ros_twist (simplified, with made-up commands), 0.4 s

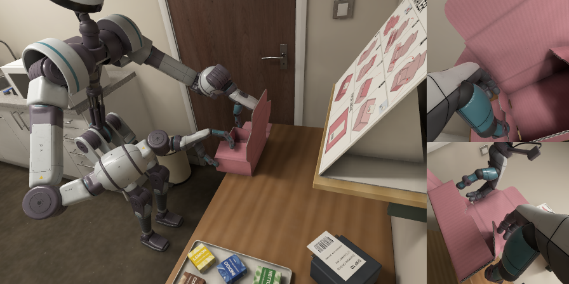R 668 -103 928, 75 1 -66, 53 59 61, 79, tips 21 8 153, 29 112 154, 6 104 154. L 708 117 928, 1 0 -100, -99 -13 -1, 67, tips 21 -14 153, 29 -101 154, 6 -102 154. Base. Camera 1068 -832 1576, -42 70 -58, 90 40 -16

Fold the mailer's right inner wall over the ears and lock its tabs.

right_twist: {linear: {x: 0.001, y: 0.004, z: -0.009}, angular: {x: -0.06, y: 0.02, z: 0.06}}
right_gripper: {position: 0.074}
right_thumb: {thumb_x: 0.000, thumb_y: 0.003, thumb_z: 0.000}
right_index: {index_x: 0.001, index_y: -0.014, index_z: 0.000}
right_middle: {middle_x: 0.000, middle_y: 0.000, middle_z: 0.000}
left_twist: {linear: {x: 0.000, y: 0.000, z: 0.000}, angular: {x: 0.00, y: 0.00, z: 0.00}}
left_gripper: {position: 0.068}
left_thumb: {thumb_x: 0.000, thumb_y: 0.000, thumb_z: 0.000}
left_index: {index_x: 0.000, index_y: 0.000, index_z: 0.000}
left_middle: {middle_x: 0.000, middle_y: 0.000, middle_z: 0.000}
cmd_vel: {linear: {x: 0.000, y: 0.000}, angular: {z: 0.000}}
